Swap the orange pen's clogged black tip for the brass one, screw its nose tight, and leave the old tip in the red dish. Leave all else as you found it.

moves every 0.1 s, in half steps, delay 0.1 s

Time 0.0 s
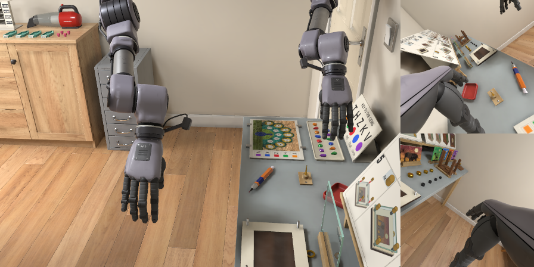C529 R467642434500600500489500401096t515488623i526605624m505606625r484606622l460602603e441562529 L581635505500600500511500599096t515512623i526395624m505394625r484394622l460398603e595553602

hold
Lm500502500
Lm500519499r501511501l500502501
Lm500544485r504542494l505524507
Lm500555462r505563467l511553495
Li500501500m500541456r503551447l512560467
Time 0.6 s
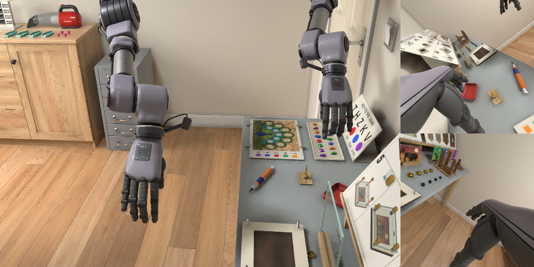C529 R467642434500600500489500401096t515488623i526605624m505606625r484606622l460602603e441562529 L581635505500600500511500599080t515512623i526395624m505439609r488437614l466425610e595553602

Lm500518469r501523457l507539453
Lr500504479l502511466
Li500499500m500501494r500501493l499499485
Lm500500495r500500495l500499494
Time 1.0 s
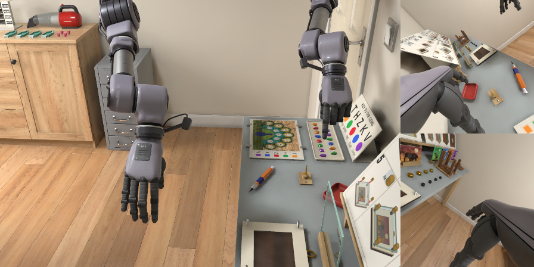C529 R467642434500600500489500401096t515488623i526605624m505606625r484606622l460602603e441562529 L581635505500600500511500599071t515512623i526395624m505456578r489461570l473463563e595553602

Lr500499496
Rr501490501l500498501 Ll500500498
Rr504458494l505476507
Rr505437467l511447495
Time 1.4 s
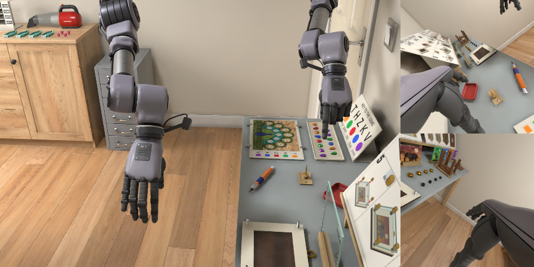C529 R467642434500600500489500401096t515488623i526605624m505606625r485590623l462596606e441562529 L580635505500600500511500599072t515512623i526395625m505456574r489460566l473463560e595553602

Rr504449447l512440467
Rr501477457l507461453
Rr500496479l502489466
Rr500499493l499501485
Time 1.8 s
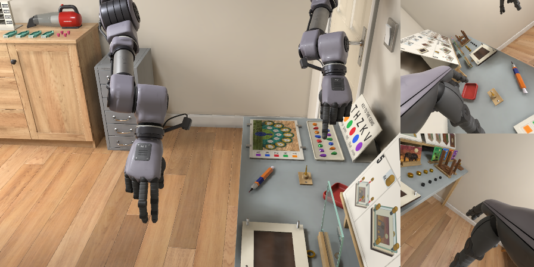C529 R467642434500600500489500401096t515488623i526605624m505606625r489539571l473537564e441562529 L580635505500600500511500599072t515512623i526395625m505456574r489460566l473462560e595553602

Rr500500495l500501494
Rr500501496
R498498496496502499500l500500498
R494496489491506495500
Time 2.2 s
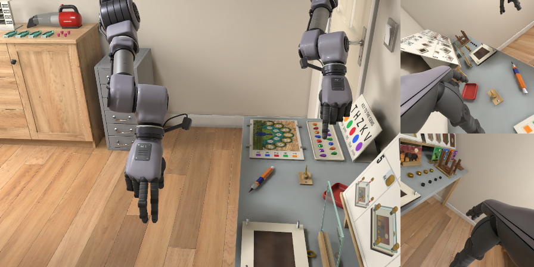C529 R467642434500600499488499401096t515488623i526605624m505606625r489540566l473537560e441563530 L581635505500600500511500599072t515512623i526395625m505456574r489460566l473462560e595553602

R491492483486508492500
R487488479478510488500
R484484476473512485500
R480476472468516481500
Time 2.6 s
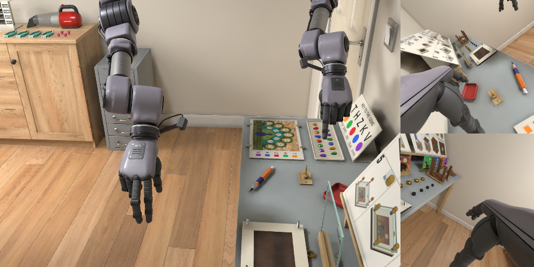C529 R465639429509598483480485403096t515488623i526605624m505606625r489540566l473538560e439566533 L581635505500600500511500599072t515512623i526395625m505456574r489460566l473462560e595553602

R475466471461516477500
R470456474456516474500
R467446480453516471500
R463432487447514466500
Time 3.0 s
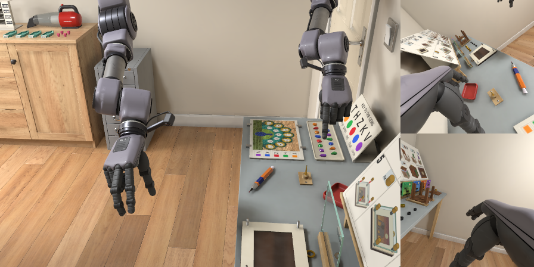C529 R459629421523585452463462415096t515488623i526605624m505606625r489540566l473538560e436572540 L581635505500600500511500599072t515512623i526395625m505456574r489460566l473462560e595553602

R460422498444510463500
R448432511450506469500
R438446513458502474500
R438442513461498477500
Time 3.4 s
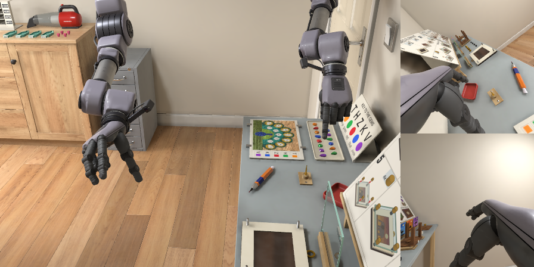C529 R447612421538551423447444437096t515488623i526605624m505606625r489540566l473538560e430578549 L581635505500600500512500599072t515512623i526395625m505456574r489460566l473462560e595553602

R449426515463490478500
R462424522467482480500
R472426529470476479500
R480432536474472481500
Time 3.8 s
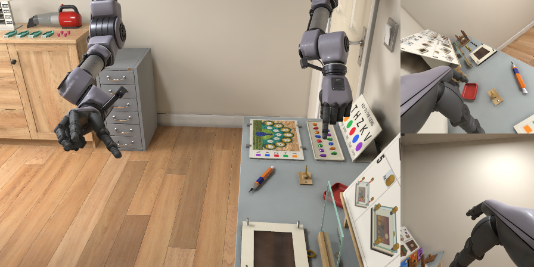C529 R441597426553527420446438443096t515488623i526605624m505606625r489540566l473538560e423581556 L581635505500600500512500599072t515512623i526395625m505456574r489460566l473462560e595553602

R485436544481468482500
R491444550488464483500
R496454554495460487500
R497462555503458489500
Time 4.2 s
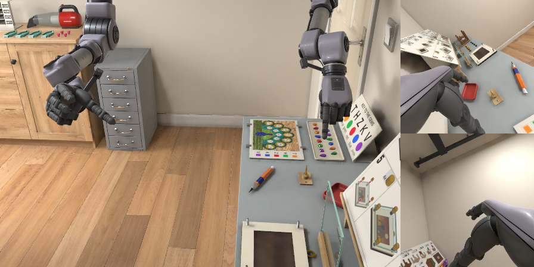C529 R439584437575513435455438436096t515488623i526605624m505606625r489540566l473538560e416583563 L581635505500600500512500599072t515512623i526395625m505456574r489460566l473462560e595553602

R498472557511462491500
R497478558517462494500
R497486555523466497500
R494490552525472499500
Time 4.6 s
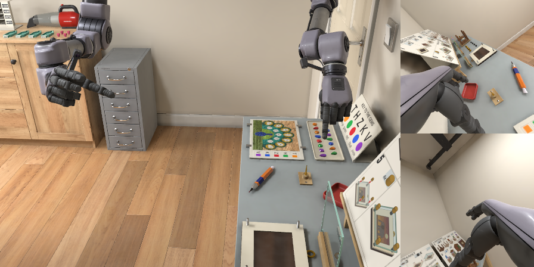C529 R439579452591517463475451417096t515488623i526605624m505606625r489540566l473538560e410583570 L580635505500600500512500599072t515512623i526395625m505456574r489460566l473462560e595553602

R493496548530476501500
R490498546531480502500
R488498541531486502500
R487500537531490502500
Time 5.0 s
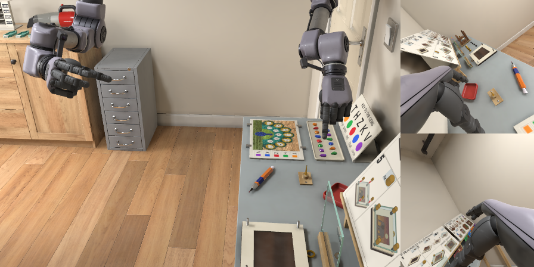C529 R437579463595525480488472405096t515488623i526605624m505606625r489540566l473538560e405583575 L580635505500600500512500599072t515512623i526395625m505456574r489460566l473462560e595553602

R487500531530494504500
R485500527528496505500
R488502524524500504500
R489500520520502502500
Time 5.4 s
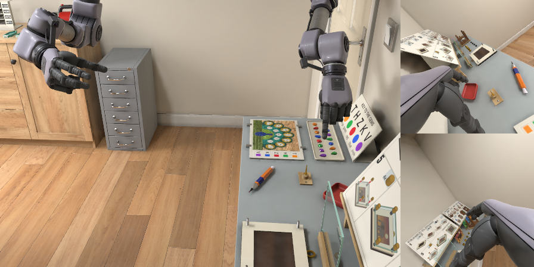C529 R434579468594531487490489401096t515488623i526605624m505606625r489540566l473538560e401583579 L580635505500600500512500599072t515512623i526395625m505456574r489460566l473462560e595553602

R490500516517502502500
R490500510513500504500
R493500507509500503500
hold
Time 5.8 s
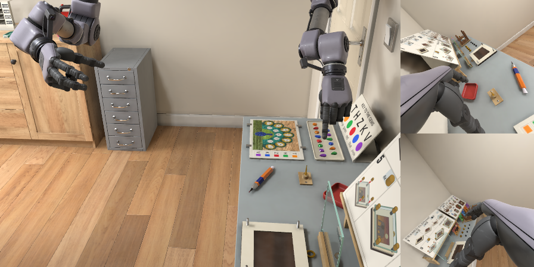C529 R432579471593534490489500401096t515488623i526605624m505606625r489540566l473538560e399583580 L580635505500600500511500599072t515512623i526395625m505456574r489460566l473462560e595553602

hold
R500500500
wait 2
Rt500502501i500498501m500498500 L484496488500502500500t500498501i500502501
Rt500505501i499495501m500494500 L465494473500504500500t500495501i499505501
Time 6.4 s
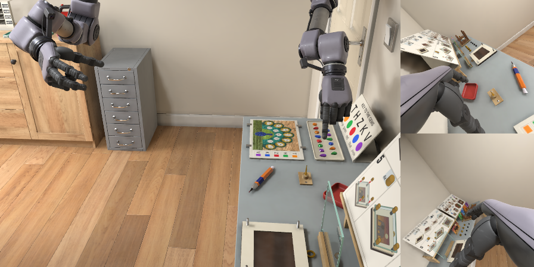C529 R432579471593534490489500401096t515489623i526604625m505605625r489540566l473538560e399582580 L578635503500600500512500599070t515511623i526396625m505456574r489460566l473462560e594554602

R499500501500502500500t500508501i499492501m500491500 L439488450500508500500t500492501i499509501
Rt500510501i499491500m500490500 L421484433500510500500t500489501i499510500
Rt500510500i499490500m500490500 L408482423500512500500t500488501i499510500
Rt500511500i499490500m500489500 L405482423500512500500i499510495
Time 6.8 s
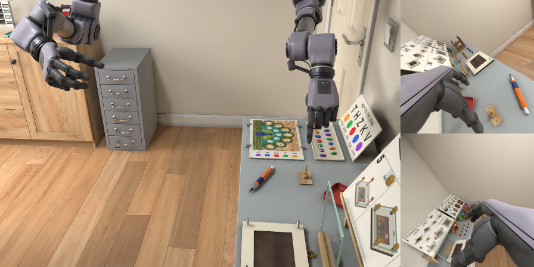C529 R432579471593534489488500401079t515500625i525593625m505594625r489540566l473538560e399583581 L563632491500600500519500598053t515501626i525408626m505456574r489460566l473462560e577571594

Rt500511500i499490500m500489500 L406480419500512500500i499510491
Rt500511500i499489500m500489500 L412482416500512500500t500499496i500510486
Rt500511500i499489500m500489500 L419486409500512500500t500496492i499509488
Rt500511500i499489500m500489500 L424488403500512500500t500492488i499509493
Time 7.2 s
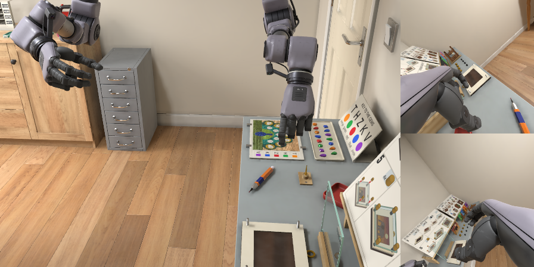C529 R432579471593534489488500401052t515513624i523580626m505580625r489540566l473538560e399583581 L544629472500600500528500596040t515494622i524422612m505456574r489460566l473462560e552584575

Rt500508500i500495500m500495500 L427488400500512500500t500491486i499509498
Rt500502500i500496500m500496500 L428490401500514500500t500490490i499505500
Rt500502500m500498500 L428490401500514500500t500490495i499505500
Rt500504499i500495499m500496499l500500499 L434490407500512500500t500491499i500501500
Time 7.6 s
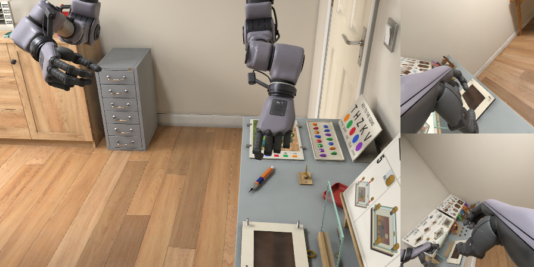C529 R432579471593534489488500401038t515520625i523573626m505573625r489540566l473538560e399583581 L526626447500600501539500592021t515480609i523431610m505456574r489460566l473462560e535583551

Rt500501500i500499500m500499500l500500499 L449492429500508500500t500496499i499508498m500500499r500500499l500500499
Rt500501500l500500501 L468494455499504499500t500501500i500501500m500501500r500500501l500500499
Rl500500501 L485498481499502499500t500499500m500500501r500500501l500500501
Lt500499500i500499500m500500501r500500501l500500501
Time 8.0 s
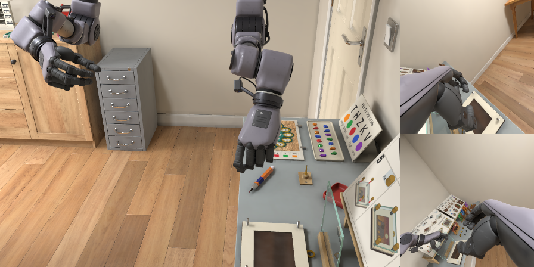C529 R432579471593534489488500401036t515521624i523572626m505572625r489540566l473538560e399583581 L520625439500600500542499591018t515478608i523434609m505457574r489460566l473462559e528579540

R500500500 L500500500t501492498i500507497m500500498r500500497l500500498
Lt500498500i500499500m500500499r500500499l500500499
hold
Lm500500501l500500501 B501497504
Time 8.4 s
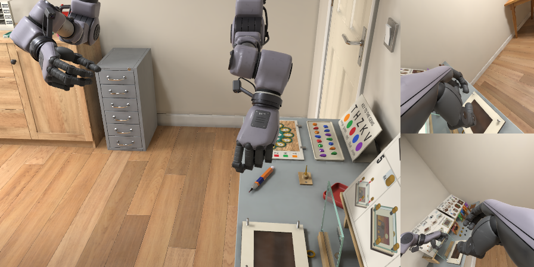C529 R432579471593534489488500401036t515521624i523572626m505572625r489540566l473538560e399583581 L520625439500600500542500591013t516474608i523434609m505457573r489460565l473463559e528579540

Lr500500501l500500501 B502492511
B503487518
B505481525
B507476533
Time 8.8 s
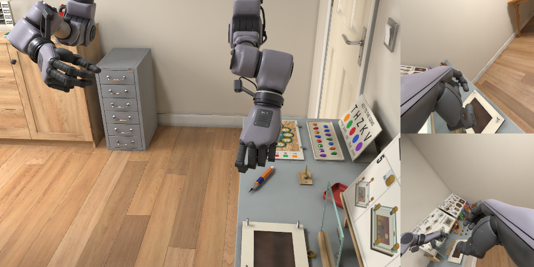C529 R433579468594534494493500400036t515521624i523572626m505572625r489540566l473538560e394583576 L522625440500600500537500593015t516475608i523432609m505457574r489460566l473463559e525579542

B509471540
B510467546
B512462552
B513458558
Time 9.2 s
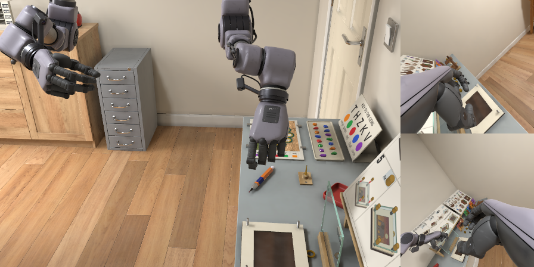C529 R435579460594534507507500400036t515521624i523572626m505572625r489540566l473538560e382583562 L528625445500600500524500597015t516475608i523432609m505457574r489460566l473462560e517579545

B515454564
B516451569
B517450571
B518446576
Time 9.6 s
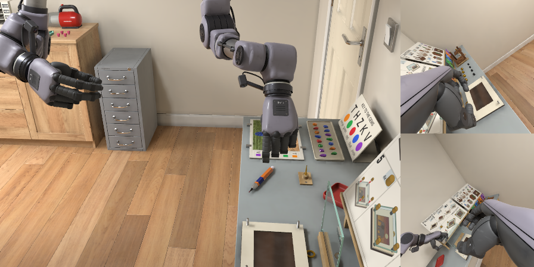C529 R441579449590534526528500404036t515521624i523572626m505572625r489540566l473538560e368583537 L535625453500600500503500600015t516475608i523432609m505457574r489460566l473462560e503579549

B518445577
B519443580
B520441582
B520440583
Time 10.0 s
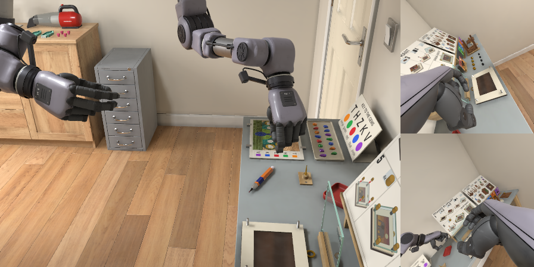C529 R451579437581534547550500414036t515521624i523572626m505572625r489540566l473538560e359583504 L541625463500600500479500598015t516475608i523432609m505457574r489460566l473462560e486579549

B520442581
B520442582
B520442582
B519443579
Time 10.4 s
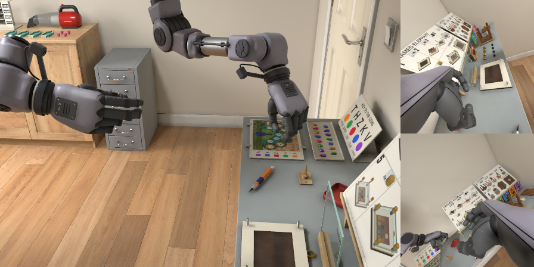C529 R464579427567534566570500429036t515521624i523572626m505572625r489540566l473538560e358583470 L544625476500600500455500589015t516475608i523432609m505457574r489460566l473462560e470579545

B518446575
B517448573
B516451569
L501500501 B515454564
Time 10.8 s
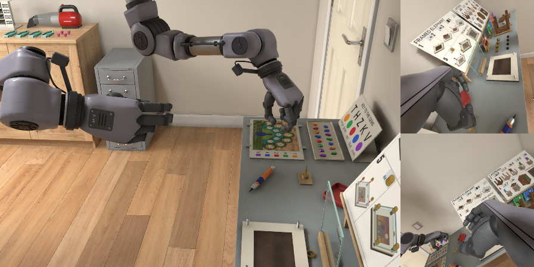C529 R478579422548534581586500448036t515521624i523572626m505572625r489540566l473538560e364583440 L544625488500600500434500576015t516475608i523432609m505457574r489460566l473462560e456579538

B514457560
B512462553
B510466548
B508471541
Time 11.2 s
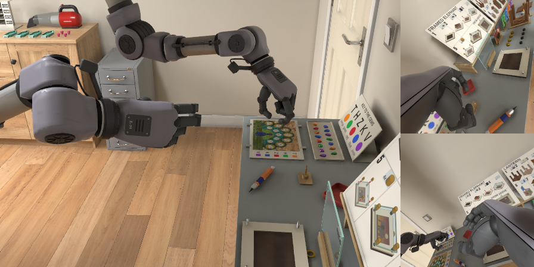C529 R488579420535534587593500463036t515521624i523572626m505572625r489540566l473538560e373583419 L543625496500600500423500564015t516475608i523432609m505457574r489460566l473462560e448579531

B507475535
B506480527
B504485520
B502491513
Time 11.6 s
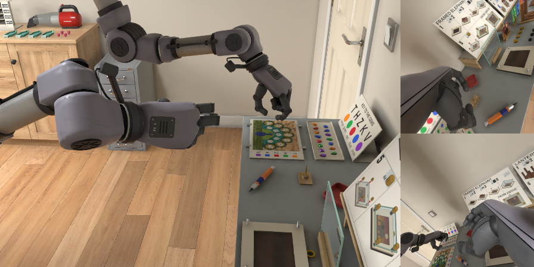C529 R493579419529534589595500469036t515521624i523572626m505572625r489540566l473538560e379583408 L542625499500600500419500558015t516475608i523432609m505457574r489460566l473462560e444579527

B501496506
hold
hold
hold
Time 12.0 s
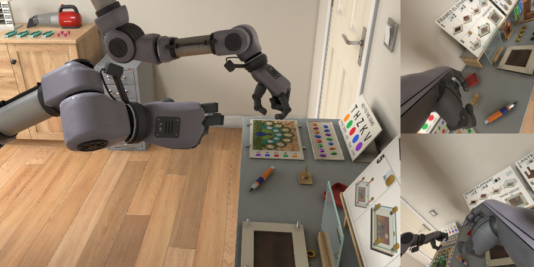C529 R493579420528534590596500470036t515521624i523572626m505572625r489540566l473538560e379583407 L541625500500600500418500558015t516475608i523432609m505457574r489460566l473462560e443579527

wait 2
R500506500e500506500 L500506500e500506500
R500518500e500518500 L500518500e500518500
R500532500e500532500 L500532500e500532500
R500544500e499540501 L500544500e500540500
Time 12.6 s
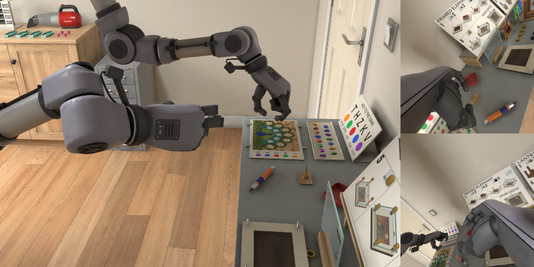C529 R493583420528534590596500470036t515521624i523572626m505572625r489540566l473538560e379586407 L541629500500600500418500558015t516475608i523432609m505457574r489460566l473462560e443583527

R500552500e499542501 L500550500e500542500
R500550500e499542501 L500548500e500542500
R500542500e500542500 L500542500e500542500
R500540500e500542500 L500542500e500542500
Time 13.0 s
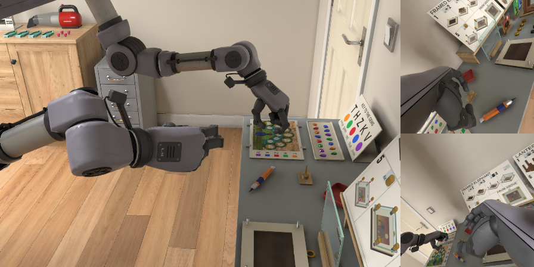C529 R493593420528534590596500470036t515521624i523572626m505572625r489540566l473538560e379596407 L541639500500600500418500558015t516475608i523432609m505457574r489460566l473462560e443592527

R500540500e500540500 L500542500e500542500
R500540500e500540500 L500540500e500542500
R500538500e500540500 L500538500e500540500
R500540500e500540500 L500540500e500540500
